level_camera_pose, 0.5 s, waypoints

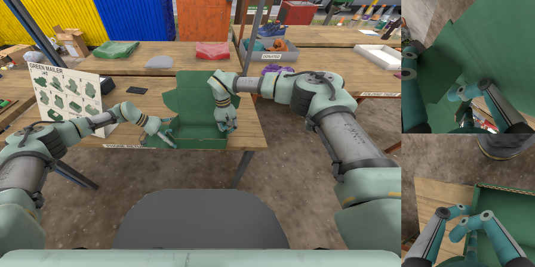R 127 512 435, 24 96 -16, -88 28 38, 51, tips 0 1 140, -18 -10 95, -61 52 149. L -145 577 469, 70 71 4, -71 70 9, 136, tips 0 -29 109, 83 -50 139, -90 -50 135. Base. Head 0 50. Camera 1379, 0 77 64, 100 0 0
R532628359524596484412528538051t500500500i500500500m500500500 L464644367570571504429570509136t500500500i500500500m500500500 B500500500 E500500

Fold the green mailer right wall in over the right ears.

R533629360532595498412531536063t500518486m485469500 L464646367570571504429570509122t500502502i493503504m502498500
